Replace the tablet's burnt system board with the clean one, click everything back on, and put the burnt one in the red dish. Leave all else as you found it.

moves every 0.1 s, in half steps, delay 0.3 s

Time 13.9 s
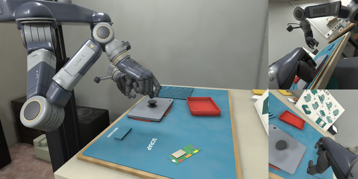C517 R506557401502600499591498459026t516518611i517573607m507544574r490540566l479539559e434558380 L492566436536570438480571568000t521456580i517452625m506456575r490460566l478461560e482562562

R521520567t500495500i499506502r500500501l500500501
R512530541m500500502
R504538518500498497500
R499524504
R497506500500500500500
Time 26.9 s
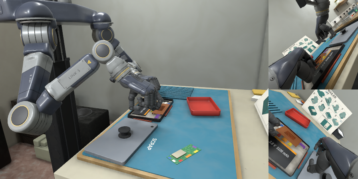C517 R508567396506600499596494474021t517521606i517570607m506544574r490540566l479539559e419562381 L516572432537579450460562568000t521456580i517453624m506456575r490460566l478461560e495560553

R519526528e506508512 L506530499i500504499
R509532511501498498500e489514512
R504520501l500501500 Li501507498
Li501508498
Lt499500500
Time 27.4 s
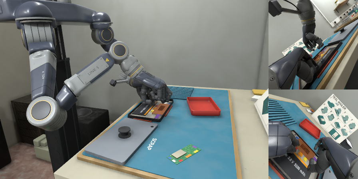C517 R518570413508600498598492484021t517522606i517571607m506544575r490540566l479538560e431561382 L515575433537577449461563567000t521456580i516446626m506456575r490460566l478461560e492561554

Li501509497
hold
hold
R502502497 Li501508497
hold
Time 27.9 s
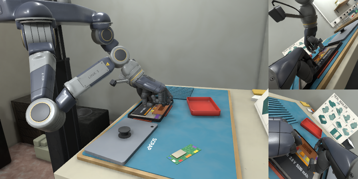C517 R518573414509600499598491485020t517522606i517571607m506544575r490540566l478539560e429562383 L515574432537577448461564566000t521456580i517449626m506456575r490460566l478461560e492561554

R502502497 Li501508497
Li501508497
hold
Li502509497
R503502502500508500500
R506502509500520500500
R508504513500528500500 Li501511496
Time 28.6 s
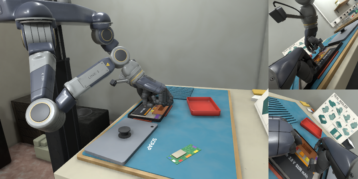C517 R519573413509600499598491485020t517522606i517571607m506544575r490540566l478539560e429562383 L515574432537577448461564566000t520456580i517450625m506456575r490460566l478461560e492561554

R508506513500534500500
R506510512500526500500 Li502512496
R505516506500514500500
R502520501 Li502513495
R500518500 Li502514495
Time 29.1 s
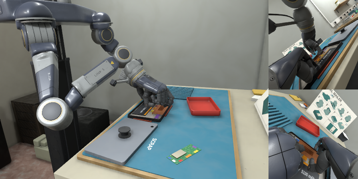C517 R520574416508600497592491463020t517522606i517571607m506544575r490540566l478539560e435563386 L515574432537577448461564566000t520456580i517450625m506456575r490460566l478461560e492562554

R500512497
Li503515494
Ri500501501
hold
Rt500501501i499500502
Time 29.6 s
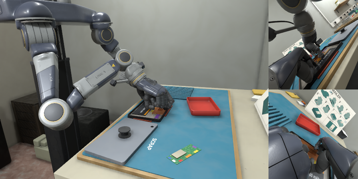C517 R520577417509600496591490459020t517523606i517571607m506544575r490540566l478539560e435564389 L515574432537577448461564566000t520456580i517450625m506456575r490460566l478461560e492561554

Rt500504500i500496501
Li503515494
Rt500504500i500496500
Ri500496501
Ri500496501
Rt501503500i500501500
Rt501503499i501497499m500500499r500500499
Rt500503499m500500498r500500498l501500498
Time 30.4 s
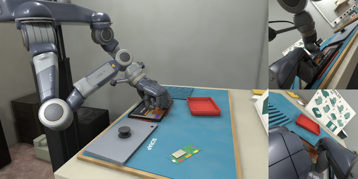C517 R520577417509600497591491459014t517526606i517566608m506544574r490540566l478539560e435564389 L516574432537577448461564566000t520456580i517451625m506456575r490460566l478461560e492562554

Rm500500497r500500497 Li503515493
Ri500496499
Li503516493
hold
R503502500
R503498500
R501490498e510492490
R501484498 Li503517492
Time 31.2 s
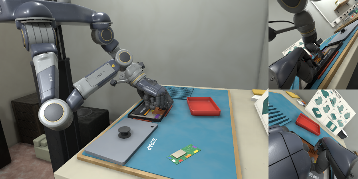C517 R520577417509600496591491459014t517527606i517566607m506544571r490540563l479539558e435564389 L515574432537577448461564566000t520456580i517450625m506456575r490460566l478461560e492562554

R501476498t501505497i501495498m500500499r500501499l500500499 L506530499
R500466500t501506496 Li503517492
R500478500i501495499 Li502516493
Rt500505498 Li502515493
Li502516493
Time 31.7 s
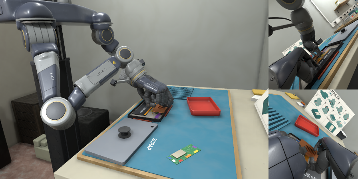C517 R520573417508600496591491459013t517526607i517566608m506544571r490541563l479539557e437563387 L516574432537577448461564566000t520456580i518451625m506456575r490460566l478461560e492562554

Li502517492
hold
Li502517493
hold
R499502502 Li504518492
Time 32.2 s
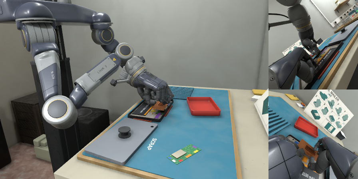C517 R521571417508600496591491459013t518527607i518566609m506544570r490541563l479539557e439561387 L516574432537577448461564566000t520456580i517451625m506456575r490460566l478461560e492562554

hold
hold
R507492490500506500500 Li504518492
R518484478502514501500i501494497
R535490459503526502500
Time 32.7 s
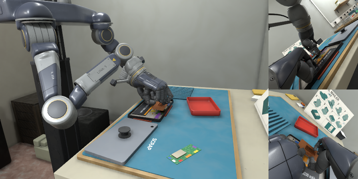C517 R520571417508600497591491459013t518527607i518566609m506544570r490541563l479539557e439562387 L516574432537577448461564566000t520456580i517452625m506456575r490460566l478461560e492562554

R551498440502538504500
R561500428502546504500t499504498m500500499r500500499e551464497
R566500422505550504500e556458498
R566500419505552504500l500500499e558458505
R565500421503552502500e559456511 Li504517492
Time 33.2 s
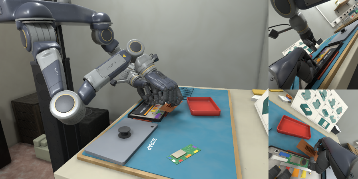C517 R529569406505600497579494439013t518527607i518566608m506544570r490541563l479539557e446558386 L516574432537577448461564566000t520456580i517452625m506456575r490460566l478461560e492562554

R558502431502546501500e555456513
R545508444502536501500
R529526464502522501500
R513540482500510500500
R505540494498504499500m500500499
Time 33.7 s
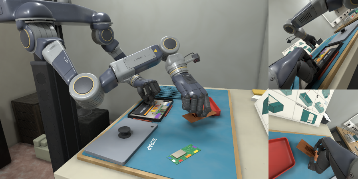C517 R546570386500600500543500410013t517527607i518566608m506544570r490541562l479539556e462545388 L516574432537577448461564566000t520456580i517452625m506456575r490460566l478461560e492562554

R501530498
R500516500 Li504518491
hold
R500506500 Li504519491
Li504517492
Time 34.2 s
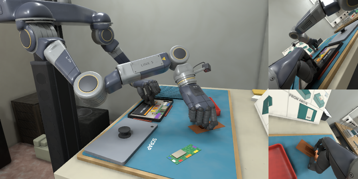C517 R549578382500600500536499407013t517526608i518565607m506544569r490541562l479539556e464545391 L516574432537577448461564566000t520456580i517451625m506456575r490460566l478461560e492562554

R500504500502500501500t500504498i500497500
Rt500501499i500499500 Li504518492
Rt500499500i500501500
Rt500497500i500502500
Rt500496500i500504500 Li504520491
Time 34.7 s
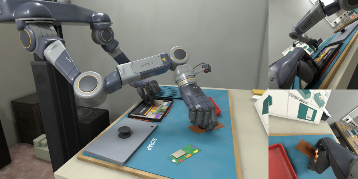C517 R549578382500600500536500407013t517526608i518565607m506544569r490541562l479539556e464545391 L516574432537577448461564566000t520456580i517451625m506456575r490460566l478461560e492562554

Rt500495500i500504500
Ri499504500
Rt500496501
R499500502i499502501 Li504518492
R499490502t500497501i500502501
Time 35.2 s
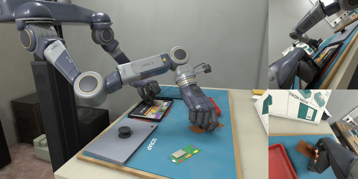C517 R549578382500600500536500407018t516523607i518569606m506544569r490541562l479539556e464545391 L516574432537577448461564566000t520456580i517452624m506456575r490460566l478461560e492562554

R499482502i500501501 Li504517492
R500484500i500499500
R500494500
hold
Li504519491
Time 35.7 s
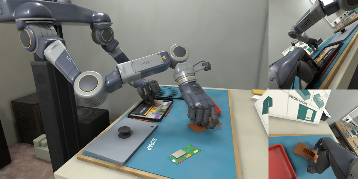C517 R549576382500600500536500407024t516519608i517571607m506544569r490541562l479539556e465544390 L516574432537577448461564566000t520456580i517452625m506456575r490460566l478461560e492562554

R500498500t500501499i500496501m500500506r500499504l500500504
R499482502500498500500t500502499i501492501
R494464505500494500500t500505498i500498499m500500504l500500502
R480470518500482500500t501508498i501497498m500500498r500501499l501500499
R465484534500466500500t501509498i501497498m500500497r500500497l501500497e464522479
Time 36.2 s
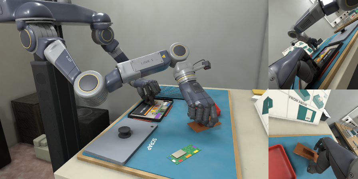C517 R549575383500600500536500407021t516519607i517568608m506543572r490540564l478539558e465544390 L516574432537577448461564566000t520456580i517452625m506456575r490460566l478461560e492562554

R452494546500454500500t501505500i500496501m500500501r500500501l500500501e448534477
R443498555498446499500t500507501i500497502e438542480
R441502558498442499500t500501501i500498501e436542483
R442502559500442500500t500502500e438536487
R442502559500442500500t500502500e441532492 Li504520491
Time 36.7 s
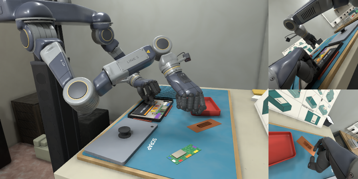C517 R540569391501600499561499421009t517529606i518562607m506543573r491540565l479539558e458548386 L516574432537577448461564566000t520456580i517452625m506456575r490460566l478461560e492561554

R442500559500442500500t500501499i500497499e442530495
R447502553500446500500t501504498i501493497m500500497r500500497l501500498e450524498
R456504544500456500500t500501500i500499500m499500500r499500500l501500500 Li504519491
R472516529502472501500i500502501m500500501
R486528512502486501500r500500502l500500501
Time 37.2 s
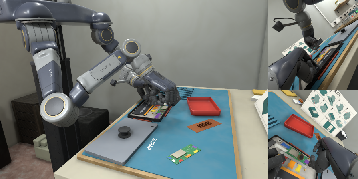C517 R523569408503600499594497466004t517533606i518559607m506543574r490540566l478539560e440558383 L516574432537577448461564566000t520456580i517452624m506456575r490460566l478461560e492562554

R496520505
R500506500
R500502500500500500500
hold
R502500501500502500500
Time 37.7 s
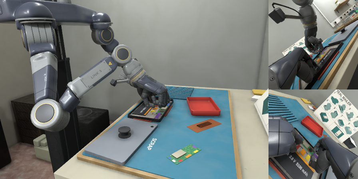C517 R518573413503600500599497484003t517534606i519560608m506543574r490540566l479539560e432563385 L516574432537577448461564566000t520456580i517452625m506456575r490460566l478461560e492562554

R504502505500512500500
R506504509500522500500
R505504514500528500500
R507506515500530500500
R505512511500524500500
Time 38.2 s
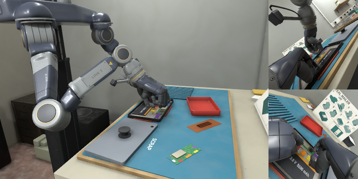C517 R518574414503600500598497478003t517534606i519560608m506543574r490540566l479539560e432563386 L516574432537577448461564566000t520456580i517452625m506456575r490460566l478461560e492562554

R503518507500512500500
R500518503499504502500
R500514500e496500499
R501510498e495498496
Ri499502501e497500498
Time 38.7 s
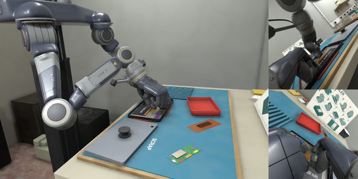C517 R519577417503600499591497459003t517534606i519560608m506543574r490540566l479539560e437564390 L516574432537577448461564566000t520456580i517452625m506456575r490460566l478461560e492562554

hold
hold
Rt500505501i500496501
hold
Ri500496500
Ri501495500
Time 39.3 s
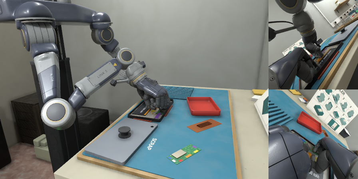C517 R519577417503600498591497459002t517534606i518559607m506543574r490540566l479539560e436564390 L516574432538577448461564566000t520456580i517452625m506456575r490460566l478461560e492562554

Ri500500499 Li504520490
R501506498t500497500i500499499
Rt501502498i501496497m500500499r500500499l500500499
Rt501501499m500500498r500501498l500500498
R501504498500500500500m500500497r500500497
Rt500502499r500501498l500500498
Rm500500498r500500498
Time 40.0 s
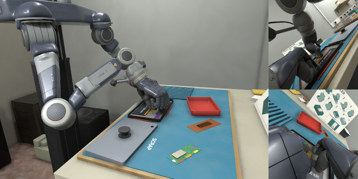C517 R519578417502600499591497459000t517537605i519555608m506543574r490540566l479539559e436564390 L516574432537577448461564566000t520456580i517452625m506456575r490460566l478461560e492562554

hold
R500500500
R500494500
R500484500
R500474500
R500480500 Li504520490
R500490500
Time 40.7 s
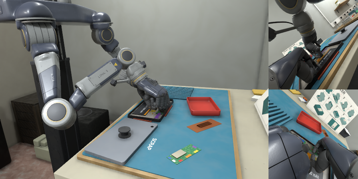C517 R519577417502600499591497459000t518537606i519554607m507543571r490540563l478539557e437564390 L516574432537577448461564566000t520456580i517452625m506456575r490460566l478461560e492562554

hold
hold
R506486495500498500500
R513472485500492500500t500503499i500496499
R527480470500482500500 Li505521490
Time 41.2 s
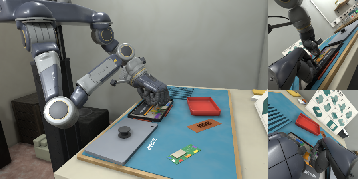C517 R519573417503600499591497459000t518537606i519554607m507543571r490540563l478539557e439563389 L516574432537577448461564566000t520456580i517452625m506456575r490460566l478461560e492561554

R544494453500474500500
R557500438502466501500t501504499i501496498m500500499e500472463
R566502429502458501500t501504498e505464459 Li504520490
R569502424501456498500l501501499e511462464
R569500424501458498500r500501499
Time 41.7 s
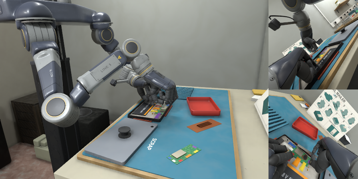C517 R527569409502600499597498475000t517536606i519553608m507543570r490540563l478539557e441559385 L516574432537577448461564566000t520456580i517452624m506456575r490460566l478461560e492562554

R569500424501458498500
R568500426500456497500
R561502433500462497500
R550504447500470497500
R532518469498480499500
